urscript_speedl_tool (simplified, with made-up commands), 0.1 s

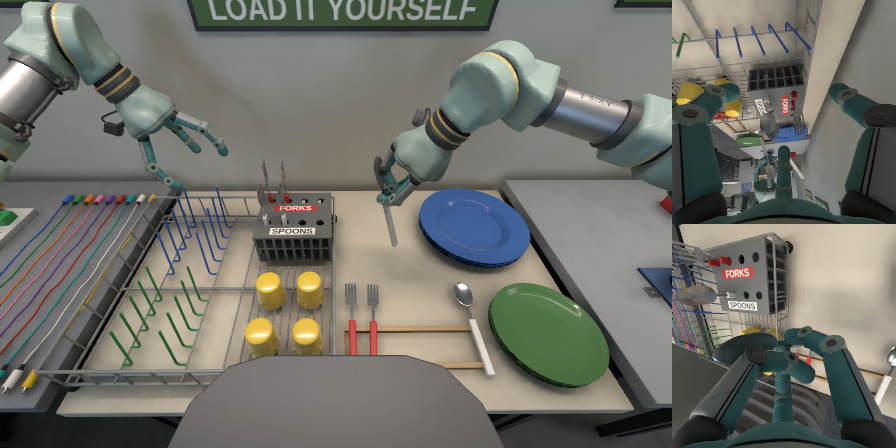R 88 342 408, -44 88 17, 74 46 -50, 13, tips 0 25 108, 10 4 145, -8 3 144. L -278 320 487, 42 90 8, -42 11 90, 109, tips 0 63 146, 54 -31 147, -54 -31 146. Base. Head 0 46. Camera 1330, 0 72 69, 100 0 0

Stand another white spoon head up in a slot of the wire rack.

right: speedl(in_tool([0.009, -0.217, 0.119, 0.86, -0.60, -0.62]), a=5)
right: rq_move(255)
right: set_thumb([0.000, 0.000, 0.000])
right: set_index([0.000, 0.000, 0.000])
right: set_middle([0.000, 0.000, 0.000])
left: speedl(in_tool([0.000, 0.000, 0.000, 0.00, 0.00, 0.00]), a=5)
left: rq_move(58)
left: set_thumb([0.000, 0.000, 0.000])
left: set_index([0.000, 0.000, 0.000])
left: set_middle([0.000, 0.000, 0.000])
set_base([0.000, 0.000, 0.00])
set_head([0.00, 0.00])
